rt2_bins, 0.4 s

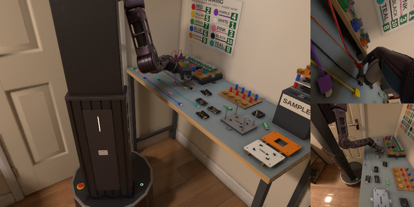R 173 -481 824, -24 -42 -88, 38 -87 31, 0, tips 14 29 91, 15 45 93, 5 38 52, -8 36 46, -18 35 42. Base. Camera -1053 -221 1446, 85 -4 -53, -4 -100 1

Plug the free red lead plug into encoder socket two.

0 139 130 117 113 116 98 254 128 128 128 128 128 128 128 128 128 128 128 128 128 128 128 128 128 128
